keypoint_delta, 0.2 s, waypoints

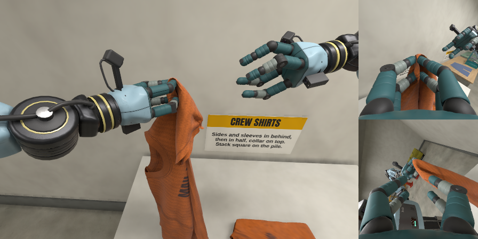R 140 104 329, -97 26 -3, 21 84 51, 40, tips 19 -29 131, 19 28 131, -19 28 131, -19 -28 131. L -19 138 336, 69 6 72, 72 -17 -67, 0, tips 18 4 131, 19 -11 131, -19 -8 130, -19 7 130. Base. Head 3 32. Camera 1663, 0 53 85, 100 0 0

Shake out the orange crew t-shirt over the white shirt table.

R528518493501505501499497496t500500500i500500500m500500500r500500500 L499479503490512509488517506t500471477i500543464m500541466r500460466 B500500500 E500501
